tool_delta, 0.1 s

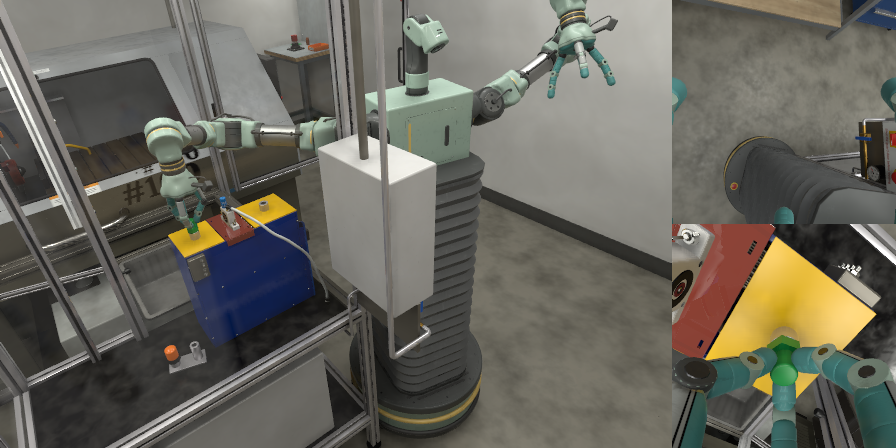R -447 606 1028, 0 100 1, -77 0 -64, 13, tips 0 -15 145, 13 8 146, -12 7 145. L 605 384 1196, 3 81 -58, -36 -53 -77, 142, tips 0 82 147, 71 -41 147, -71 -41 147. Base. Camera 1001, -5 53 84, 100 9 0

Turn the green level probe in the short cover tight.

R499500498500500495488t500499500i501500500m499500500 L500500500 B500500500
